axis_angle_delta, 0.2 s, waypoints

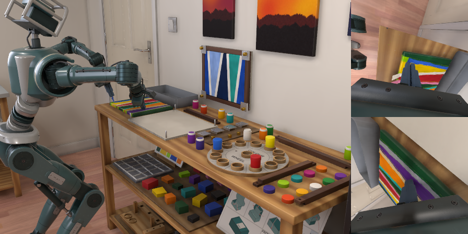R 486 -128 31, 45 45 -77, -54 -55 -64, 0. L 413 100 65, 33 -1 -94, 94 3 33, 1. Base. Camera -380 -1786 541, 52 81 -29, 84 -55 -3

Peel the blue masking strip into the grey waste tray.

right position: 0.0 0.1 -0.2; rotation: -0.64 -0.12 0.76 0.2; gripper: 0.0
left position: 4.4 -0.5 3.0; rotation: -0.48 0.09 0.87 7.4; gripper: 0.1
base: -0.1 0.0 0.0
